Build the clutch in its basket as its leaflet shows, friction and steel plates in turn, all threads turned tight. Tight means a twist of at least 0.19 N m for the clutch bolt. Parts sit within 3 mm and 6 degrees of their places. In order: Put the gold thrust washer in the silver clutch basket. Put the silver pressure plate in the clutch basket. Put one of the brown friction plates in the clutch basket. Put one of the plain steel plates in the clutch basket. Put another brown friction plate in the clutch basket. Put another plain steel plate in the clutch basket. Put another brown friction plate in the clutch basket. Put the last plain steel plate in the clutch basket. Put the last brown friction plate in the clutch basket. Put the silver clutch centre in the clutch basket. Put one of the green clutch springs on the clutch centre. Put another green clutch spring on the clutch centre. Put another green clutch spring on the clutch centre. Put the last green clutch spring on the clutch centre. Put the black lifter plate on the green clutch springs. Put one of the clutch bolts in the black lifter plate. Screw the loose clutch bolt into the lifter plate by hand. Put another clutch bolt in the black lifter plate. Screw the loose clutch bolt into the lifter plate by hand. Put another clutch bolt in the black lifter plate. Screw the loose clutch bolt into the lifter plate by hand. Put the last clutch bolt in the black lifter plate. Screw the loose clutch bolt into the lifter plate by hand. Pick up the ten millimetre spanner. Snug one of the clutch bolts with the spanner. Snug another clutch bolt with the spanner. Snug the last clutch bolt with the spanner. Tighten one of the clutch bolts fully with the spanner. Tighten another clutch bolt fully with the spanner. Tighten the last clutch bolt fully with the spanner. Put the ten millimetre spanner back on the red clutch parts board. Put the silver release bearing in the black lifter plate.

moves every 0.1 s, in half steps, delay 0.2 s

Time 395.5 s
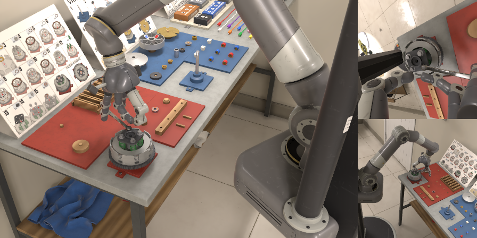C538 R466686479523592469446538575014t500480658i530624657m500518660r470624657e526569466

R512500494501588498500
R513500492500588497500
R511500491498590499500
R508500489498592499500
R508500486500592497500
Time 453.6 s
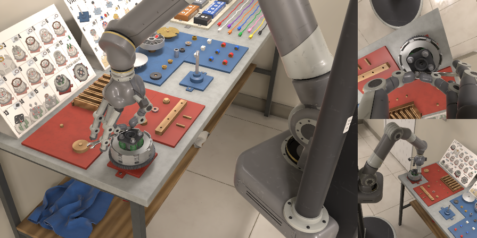C538 R461690479500600502419501441008t500483659i530594676m500514661r470595677e538561459

Rt500505497m500492496
Rt500499500m500501500
Rt500497500m500502500
Rt500496500m500504500
Ri500504498r500504498
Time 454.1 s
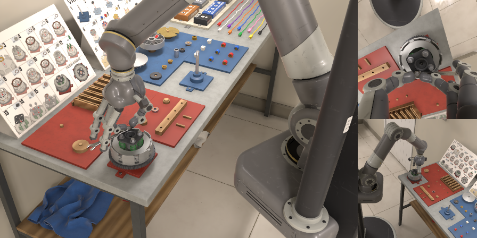C538 R461690479500600502419501441009t500482659i530594676m500514661r470595677e538561459

Rt500499500i500514493m500502500r500516491
Ri500522488r500517491
R500498500501500498500t500501499i500520488m500500499r500516490
R501492498503498492500i500514490r500514490
R503488500505496486500i500510492
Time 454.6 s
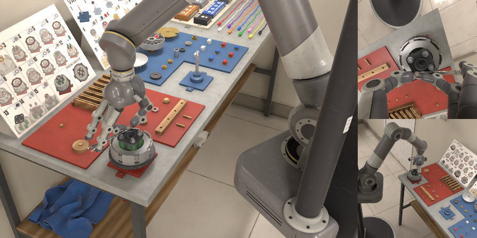C538 R461690479500600502419501441015t500479659i530611668m500518661r470610669e538561459

R503488500511496481500r500509492
R503488500517498476500r500505495
R503492500521500473500i500502498r500504496
R503496502521500473500r500503497
R501498506516500477500r500503497
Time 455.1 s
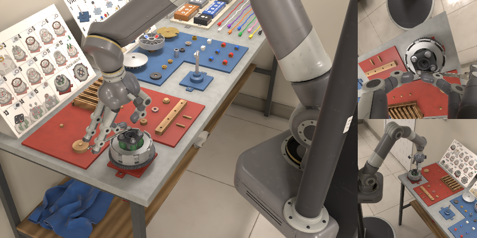C538 R463686479516598512422520441014t500480658i530623658m500518660r470620661e533562457

R497500510512502484500
R489502519507510493500r500503497
R483500527504524498500r500506494
R493500527503552500500i500500501
R504500522502576501500
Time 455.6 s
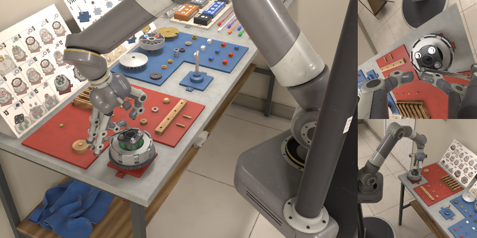C538 R461686482531592522423538449014t500480658i530624657m500518660r470618663e523568455

R507498525503588502500
R510500527504594501500i500504496
R517500524504598501500i500505495
R521500522503600500500i500506495
R524500522503602500500i500506495
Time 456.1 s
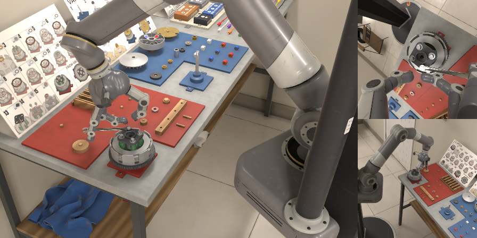C538 R464686482538592499408538504014t500480658i530621660m500518660r470619662e519572459

R525498520504606498500
R527498517504606498500
R527500514504606498500
R530500509504608498500
R531500508502610497500i500502498
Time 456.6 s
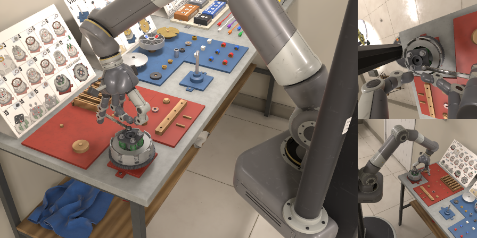C538 R466686479527592472436539566014t500480658i530626656m500518660r470619662e523571463

R530498502502610497500
R530498496501612496500
R529500491501612496500i500501499
R528500488501614496500
R526500481499614494500
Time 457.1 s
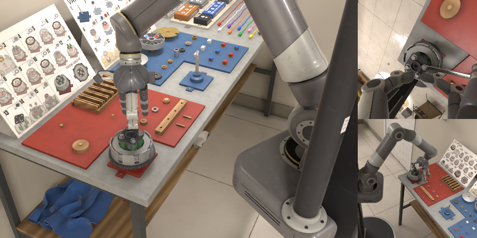C538 R466686476500592461500539592014t500480658i530626656m500518660r470619662e532564460

R522500476497616493500
R517500473496616495500
R515500469496616495500
R513502465495612494500
R509502463495604494500
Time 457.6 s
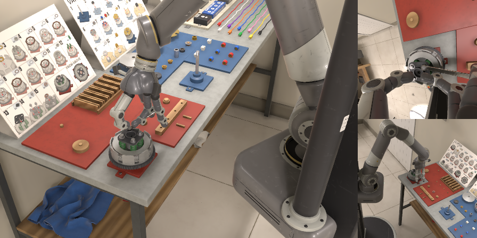C538 R463686475472592472564539566014t500480658i530624658m500518660r470619662e542556451

R509502460496586495500
R508504457497568498500
R508506457498552496500i500504496
R510508458498540496500i500504496
R510508458498528496500i500505495
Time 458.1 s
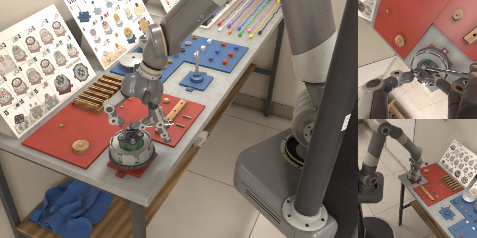C538 R461685474461592491590540516014t500480658i530623658m500518660r470619662e549553444

hold
hold
R508510479501498496500i500505496
R504510498505480496500
R502506518506484495500i500504496
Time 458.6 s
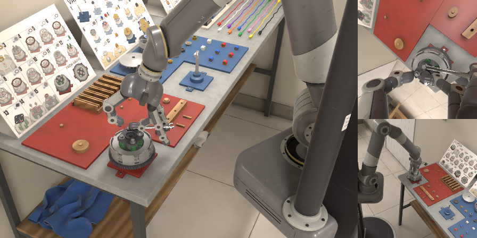C538 R460685474461592493591540512014t500480658i530623658m500518660r470619662e549552442

R501502530501496488500i500500499
R501500526502500480500i500498502
R502502514505504472500i500501499
R504506505509504467500i500502498
R506510502512502466500i500501499
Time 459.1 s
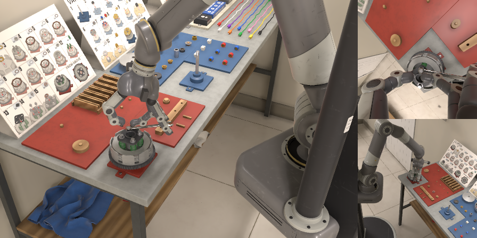C538 R461686478473596491591528530014t500480658i530624658m500518660r470619662e543555444

R503508500508502479500
hold
hold
hold
R498504499500504497500
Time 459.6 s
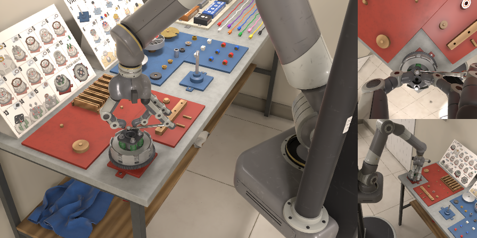C538 R462688479492600497595509529014t500480658i530624658m500518660r470619662e535558440

R500508500500508497500
R499510502
R500508500500502500500t500504500i500501499m500496500
Rt500505500m500495500
hold
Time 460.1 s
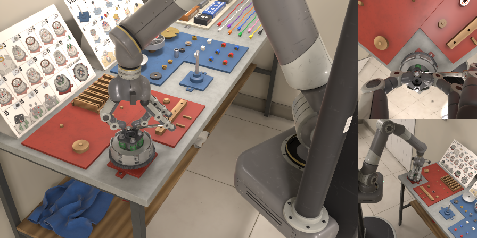C538 R462690479493600498596508525014t500480658i530624658m500518660r470619662e533559440

Rt500499500m500499500
Rt500506495i500500499m500488493r500504497
Rt500514491i500497503m500477485r500501500
Rt500520486i500493505m500469477r500496503
Ri500492506r500492506
Rt500521486i500492506m500468477r500492506
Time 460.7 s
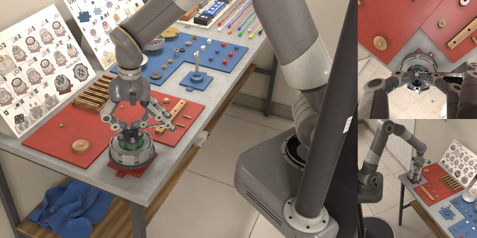C538 R462690479493600498596507525009t500482658i530620661m500515660r470621661e533559440

Ri500492505r500495503
Ri500492505r500499501
R500500500500500493500i500493505m500468476
R500500500502500487500i500492505r500502498
R498498499503500490500t500522485i500494503
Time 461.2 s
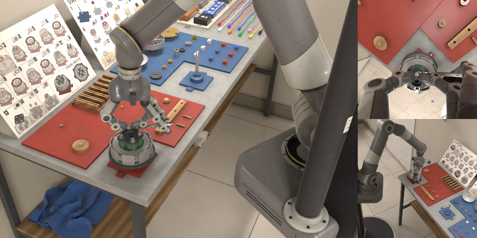C538 R462690479493600498596508525008t500483658i530608670m500514660r470606672e533559440

R500496500i500500499
R502494501i500500499
R500492500i500496501
R500488500
R500486500i500494503
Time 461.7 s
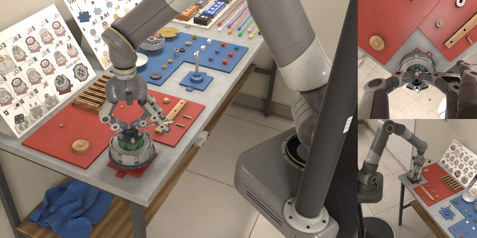C538 R462689479499600499597501525008t500483659i530602673m500514661r470602674e530560439

hold
R500498500
hold
hold
R506494499500480500500
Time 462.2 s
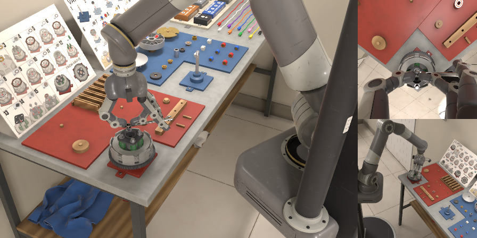C538 R462687479499600499597501525008t500483659i530595676m500514661r470602674e532560439

R510492497500456500500
R514494498500434500500
R518498498498416499500
R520498497498408499500
R521498495500408500500
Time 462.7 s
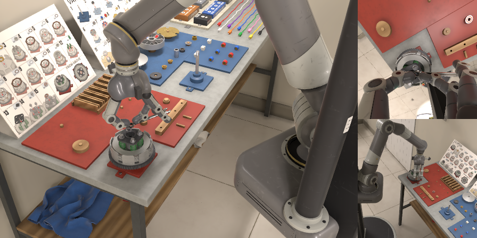C538 R465686478500600499579501561008t500483659i530595676m500514661r470602674e534558440

R521500495500408500500
R520500497500408500500
R520500497498408499500
R520500497498412499500
R515504496500428500500
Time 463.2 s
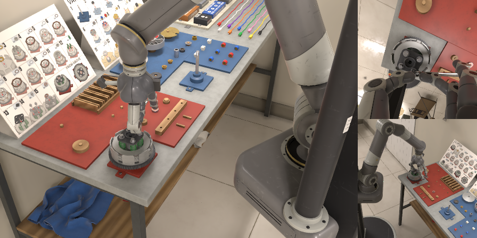C538 R470686477501600499501501600008t500483659i530595676m500514661r470602674e540556444

R511506498500448500500
R506504499500474500500
hold
R501500498501500498500
hold
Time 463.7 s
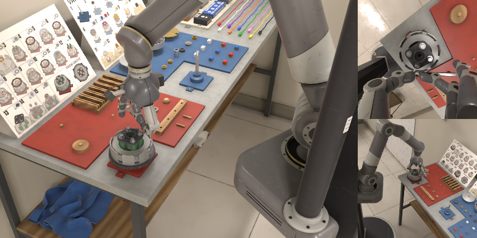C538 R473687477501600500453501588008t500483659i530595676m500514661r470602674e543555446

R500500500500500500500
hold
hold
hold
R497500498
R492500497
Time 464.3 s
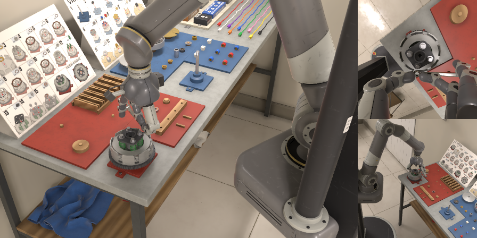C538 R473687476502600500453501588008t500483659i530595676m500514661r470602674e542555446

R489500495
R489500495
R491502496499500502500
R491502496
R494504498
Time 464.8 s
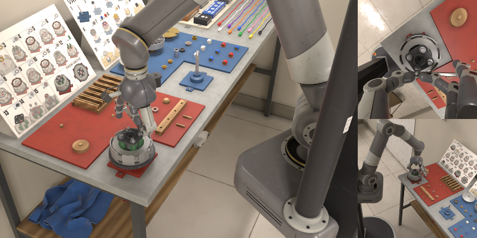C538 R471687475502600500453501588008t500483659i530595676m500514661r470602674e541556446

R498504499
R502504501
hold
R502504501
R501504498
